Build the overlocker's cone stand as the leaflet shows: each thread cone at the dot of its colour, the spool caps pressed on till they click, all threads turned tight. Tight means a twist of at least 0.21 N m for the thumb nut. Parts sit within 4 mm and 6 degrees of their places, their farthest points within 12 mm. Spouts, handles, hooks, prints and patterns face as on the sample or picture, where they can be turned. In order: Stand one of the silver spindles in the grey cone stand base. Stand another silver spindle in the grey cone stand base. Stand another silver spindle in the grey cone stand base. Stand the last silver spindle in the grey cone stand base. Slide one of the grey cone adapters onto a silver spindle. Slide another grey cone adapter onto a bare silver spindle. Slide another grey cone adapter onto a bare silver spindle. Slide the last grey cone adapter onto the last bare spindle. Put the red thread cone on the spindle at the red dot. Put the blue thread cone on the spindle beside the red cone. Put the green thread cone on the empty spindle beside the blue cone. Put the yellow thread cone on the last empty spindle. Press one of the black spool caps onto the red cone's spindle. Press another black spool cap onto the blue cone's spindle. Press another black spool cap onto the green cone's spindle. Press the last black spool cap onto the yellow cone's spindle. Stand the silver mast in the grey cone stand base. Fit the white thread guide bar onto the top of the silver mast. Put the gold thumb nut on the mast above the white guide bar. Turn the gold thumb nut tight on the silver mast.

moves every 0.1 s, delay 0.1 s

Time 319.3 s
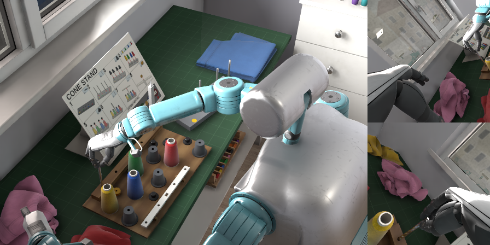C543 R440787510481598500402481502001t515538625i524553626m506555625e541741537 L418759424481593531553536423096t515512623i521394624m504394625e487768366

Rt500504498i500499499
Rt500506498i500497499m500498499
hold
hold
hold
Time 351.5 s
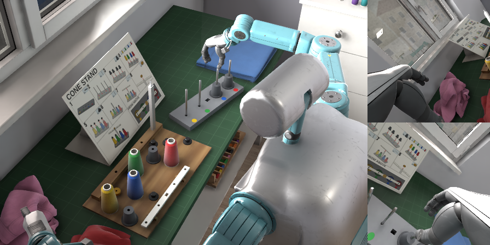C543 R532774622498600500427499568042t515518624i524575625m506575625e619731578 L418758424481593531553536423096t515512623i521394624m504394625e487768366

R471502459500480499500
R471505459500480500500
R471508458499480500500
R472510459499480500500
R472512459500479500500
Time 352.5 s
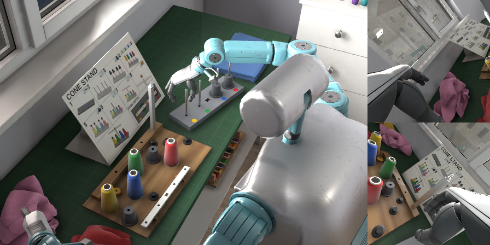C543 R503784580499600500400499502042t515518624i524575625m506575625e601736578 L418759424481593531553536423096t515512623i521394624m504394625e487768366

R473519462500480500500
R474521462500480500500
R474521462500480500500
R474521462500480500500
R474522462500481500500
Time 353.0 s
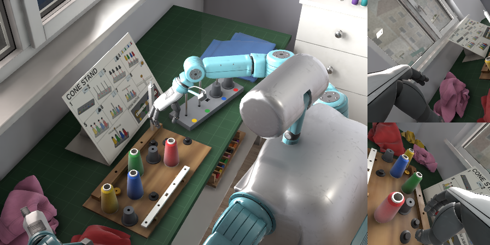C543 R489794560500600500406500467042t515518624i524575625m506575625e585742574 L418758424481593531553536423096t515512623i521394624m504394625e487768366

R476520466500486500500
R482515473500493500500
R488508483
hold
hold
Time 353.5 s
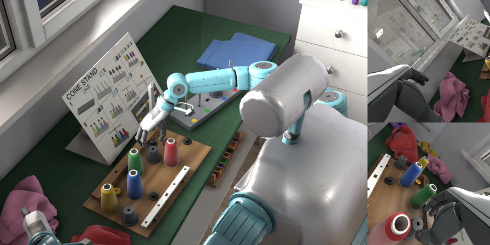C543 R480802547500600500413500451042t515518624i524575625m506575625e571748567 L418759424481593531553536423096t515512623i521394624m504394625e487768366

hold
R500500500
R500501500
R500506500
R500512501
R499518501e499505497
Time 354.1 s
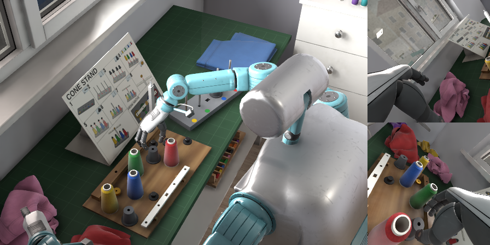C543 R480803547500600500412500452042t515518624i524575625m506575625e570748566 L418759424481593531553536423096t515512623i521394624m504394625e487768366

R499519501t500503500i500498500m500497500
R500517500t500505500i500496500m500495500
R500513500i500496500m500495500
R500507500t500504500i500496500m500495500
Rt500503500i500496500m500495500
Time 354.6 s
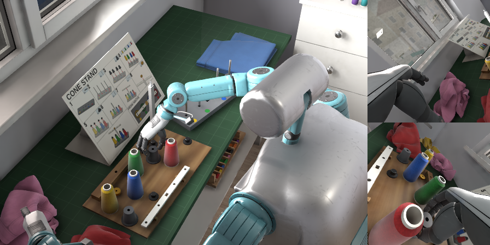C543 R480812547500600500412500452033t515523624i524572625m506570625e570752565 L418759424481593531553536423096t515512623i521394624m504394625e487768366

Rt500503500i500496500m500495500
Rt499500500i500496500m500498500
R500499500t500499500i500496500m500501500
R500497500t500503500i500499500m500498499
R500489500t501511498i500497499m500494498
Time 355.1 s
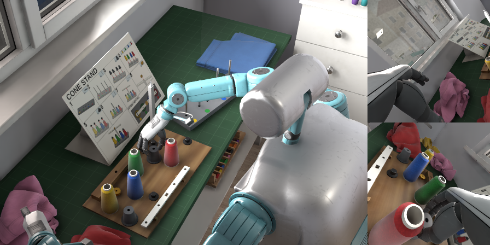C543 R480811547500600500412500452030t515523624i524567625m506567626e570752565 L418759424481593531553536423096t515512623i521394624m504394625e487768366

R500482500t501515497i499496499m500492498
R500479500t501511498m500495499
R500482500t501512497i499495499m500494498
R500488500i499494498
Rt501514497i499492498m499492497
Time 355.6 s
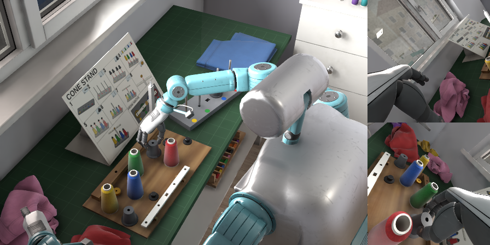C543 R480803547500600500412500452026t515526624i524567625m507566625e570748566 L418759424481593531553536423096t515512623i521394624m504394625e487768366

hold
hold
R500489500500501500500t501515496
R501476501500503500500t501516496
R501461503500509500500e506477509
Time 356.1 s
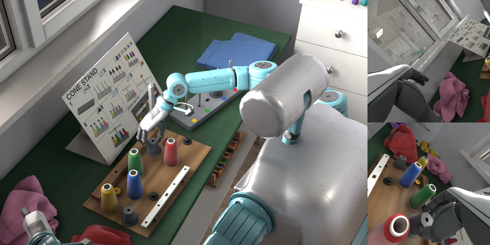C543 R480800547500600500412500453025t515526624i524567625m506565625e571747567 L418759424481593531553536423096t515512623i521394624m504394625e487768366

R503452506500515500500i499492498m500492497
R505446510500519500500t502517495i499491498
R507446514500520500500t502518495m500491497
R510448519500520500500
R512452524499520500500i499490497
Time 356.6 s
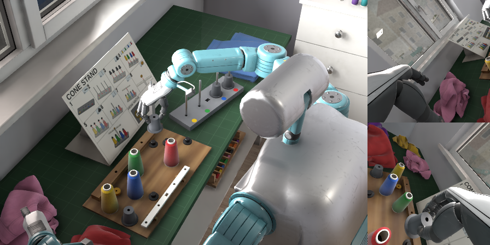C543 R482774552500600500402500480025t515526624i524567625m506565625e575734572 L418759424481593531553536423096t515512623i521394624m504394625e487768366

R516458531499520500500e518476508
R518464537500520500500e519478507
R521474543500520499500e522485507
R523483546500520500500e524491507
R525495548500520500500
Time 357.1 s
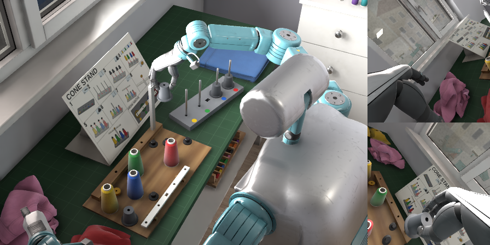C543 R491756570500600500401500516024t515526624i524566625m506564625e585723576 L418759424481593531553536423096t515512623i521394624m504394625e487768366

R525504549500519500500
R524514548500519499500
R523521547500520499500
R522527544500520500500
R521530541501519500500
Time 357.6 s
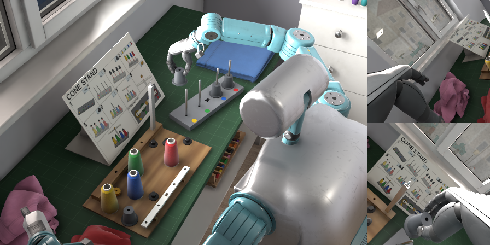C543 R504761595500600499413500549024t515526624i524566625m506564625e596725578 L418759424481593531553536423096t515512623i521394624m504394625e487768366

R518528537501515500500e511507501
R515524531500511500500
R512516523500506500500
R509509516
R504502509
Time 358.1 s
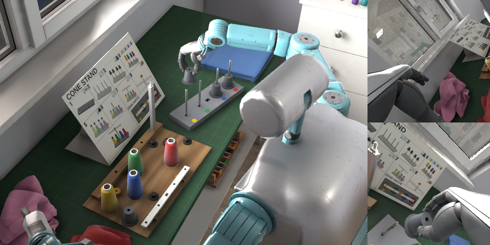C543 R512773611500600499425500566024t515526624i524566625m506564625e601729579 L418759424481593531553536423096t515512623i521394624m504394625e487768366

hold
hold
hold
hold
R509501501502500499500
R518502502503500499500
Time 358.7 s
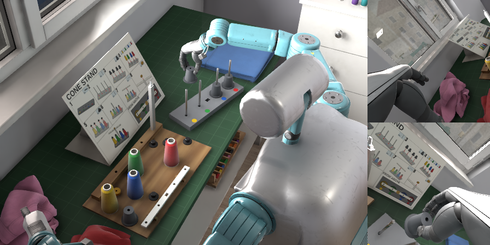C543 R513773612500600500425500566024t515526624i524566625m506564625e602729579 L418759424481593531553536423096t515512623i521394624m504394625e487768366

R522502502504500498500
R520502502503500498500
R512504501502500499500
R505507501
R500508500
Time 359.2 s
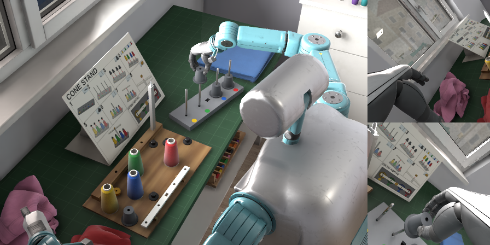C543 R522775613502600505425498566024t515526624i524566625m506564625e610730579 L418759424481593531553536423096t515512623i521394624m504394625e487768366

R500507500
R500504500
hold
hold
R500509500
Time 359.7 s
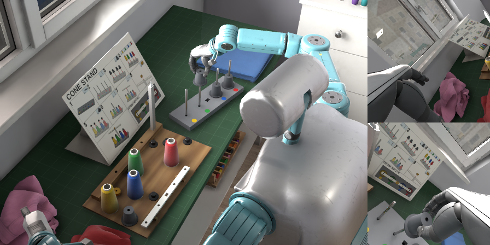C543 R522777614502600505425498566024t515526624i524566625m506564625e610731579 L418759424481593531553536423096t515512623i521394624m504394625e487768366

R500519500
R500531500
R499538499e497510499
R499542499e496511499
R499542499
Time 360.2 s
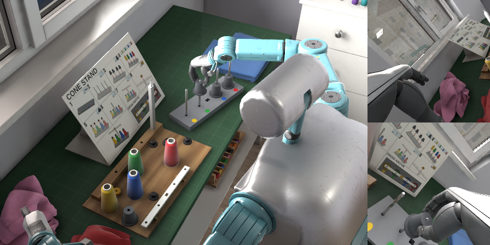C543 R521791613502600505425498566024t515526624i524566625m506564625e610734579 L418758424481593531553536423096t515512623i521394624m504394625e487768366

R500538500
R500529500t502514497i498492498m500494498
R500520500t501505499i499497499m500498499
R500514500t500499500i500501500m500501500
R500507500t500499500
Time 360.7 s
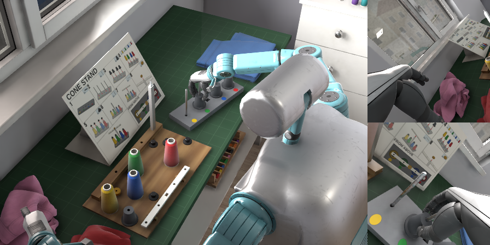C543 R521807613502600505425498566026t515525624i524567625m506565625e608740578 L418759424481593531553536423096t515512623i521394624m504394625e487768366

R500502500t500499500i500502500m500502500
Rt500498500i500503500m500503500
Rt500495500i500506500m500508500
Rt500493500i500506500m500509500
R500495500t500496500
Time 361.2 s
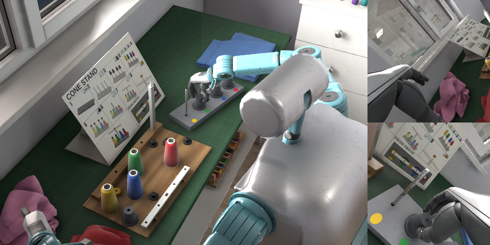C543 R521808613502600505425498566036t515521625i524572625m506571625e607741578 L418759424481593531553536423096t515512623i521394624m504394625e487768366

R500484500
R500469501
R500455500m501500500
R500449499e506480502
R500449499e504479502
